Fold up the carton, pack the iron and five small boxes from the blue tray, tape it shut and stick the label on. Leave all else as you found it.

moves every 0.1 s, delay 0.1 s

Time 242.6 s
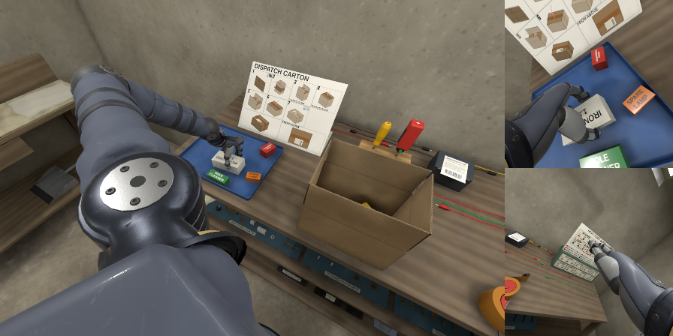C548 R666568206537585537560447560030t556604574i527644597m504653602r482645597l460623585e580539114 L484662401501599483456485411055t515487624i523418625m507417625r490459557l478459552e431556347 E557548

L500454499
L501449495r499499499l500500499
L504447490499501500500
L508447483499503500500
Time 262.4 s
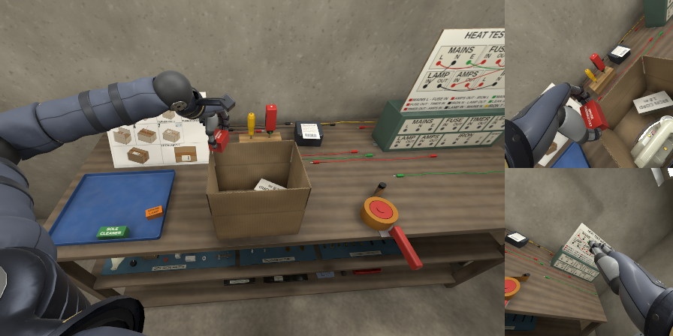C546 R651569300510585552516447583030t556604574i527644597m504653602r482645597l460623585e631540176 L483598375507600504472506404054t516488624i524419625m507419625r490458556l478458551e398558316 E523546

L554499487500502500500
L554499487500503500500
L554499487
L554500487500502500500e548500520
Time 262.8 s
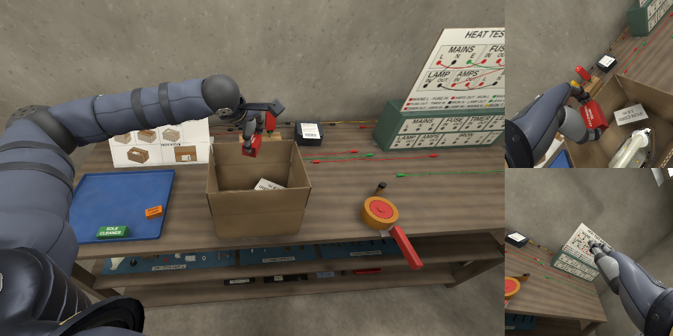C546 R651569300510585552516447583030t556604574i527644597m504653602r482645597l460623585e631540176 L507597369507600504469506405054t516488624i524419625m507419625r490458556l478458551e416560329 E523546

L554500487500502500500e547499516
Re500500500 L541499490501502499500e537499510
L519500495
L502500499500500500500
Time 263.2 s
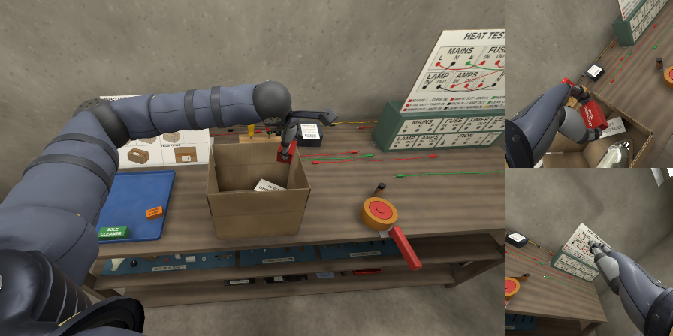C546 R651570300510585552516447583030t556604574i527644597m504653602r482645597l460623585e631540176 L530598364507600504466506406054t516488624i524419625m507419625r490458556l478458551e436560336 E523546

hold
L498500500
L502510498501501500500
L507527496502503501500
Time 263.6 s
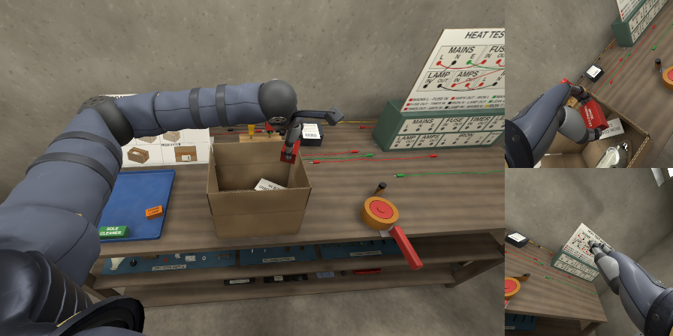C546 R651569300510585552516447583030t556604574i527644597m504653602r482645597l460623585e632540176 L530598364507600504466506406054t516488624i524419625m507419625r490458556l478458551e437560336 E523546

L507541496
L503547498
L500548499500501500500e500522496
L499548500e500520496
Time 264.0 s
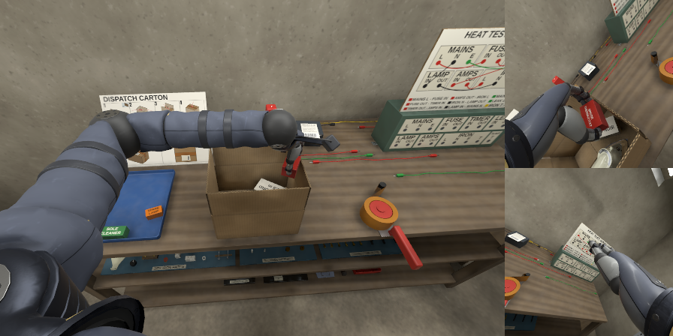C546 R651569300510585552516447583030t556604574i527644597m504653602r482645597l460623585e631540176 L532616362506600505464507407054t516488624i524419625m507419625r490458556l478458551e438571335 E523546

L499548500e502522495
L500548500e503521495
L500541499
L500529499
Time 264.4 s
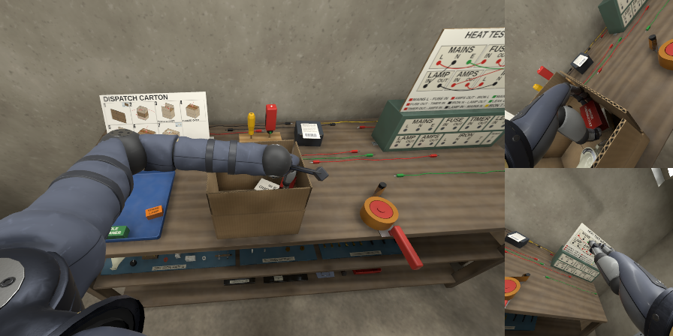C546 R651569300510585552516447583030t556604574i527644597m504653602r482645597l460623585e631540176 L532635363506600505463507407054t516488624i524419625m507419625r490458556l478458551e439577333 E523546

L500519500
L500515500
L501511500
L501506500
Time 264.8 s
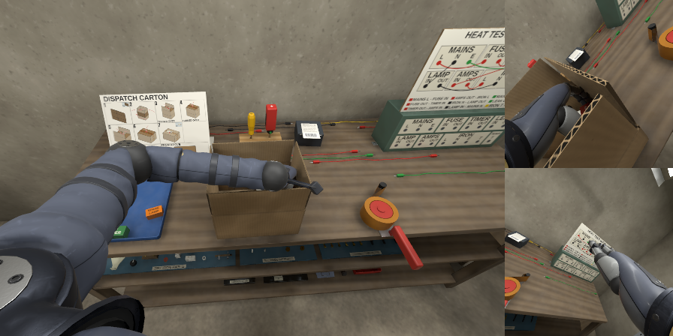C546 R651569300510585552516447583030t556604574i527644597m504653602r482645597l460623585e631540176 L532645363506600505463507407054t516488624i523419625m507419625r490458556l478458551e440583332 E523546

hold
Lt500479497i501510499m499511498r500499499
hold
Lt500489499i500505500m499506499r500499500
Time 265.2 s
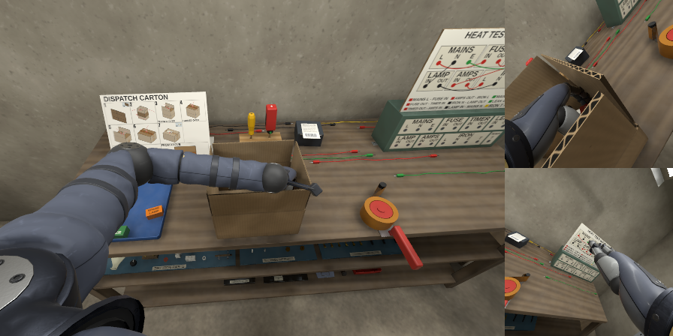C546 R651569300510585552516447583030t556604574i527644597m504653602r482645597l460623585e631540176 L532646363506600505463507407054t515489624i524419625m506419625r490458556l478458551e440583332 E523546

Lt501500500i499500500m501500500r500501500
Lt501501500i499498500m501499500
Lt500502500i500497500m501497500
Lt500503500i500496500m500496500
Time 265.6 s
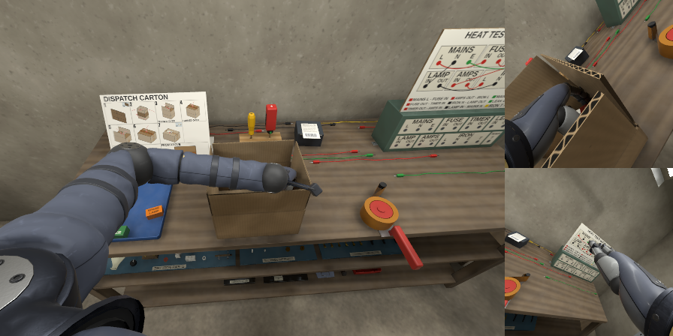C546 R651569300510585552516447583030t556604574i527644597m504653602r482645597l460623585e631540176 L532647363506600505463507407058t516491624i523418625m507418626r490458556l478458551e440583332 E523546

Lt500507500i500492500m500492500r500501502l500501501
Lt500505500i501492500r500501504l501503503
Li501492500r500501507l501502505
Li502494499
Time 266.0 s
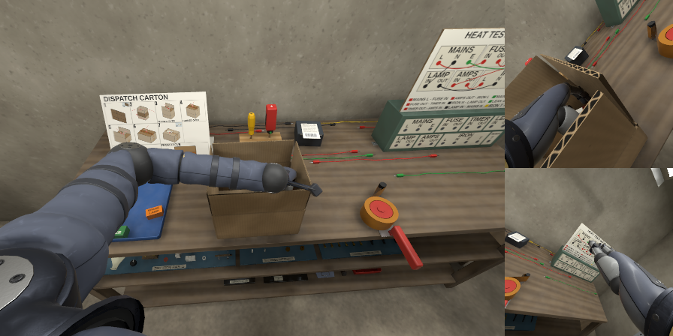C546 R651569300510585552516447583030t556604574i527644597m504653602r482645597l460623585e631540176 L532647363506600505463507407070t515497624i523412626m507410626r490460559l478460553e440583332 E523546

Li502494499m499500500l500500502
Lr500500502l500500502
Lr500500502
L501500501501500500500t500499500i503493499r500500502
Lr500500502l500500502
L501493501
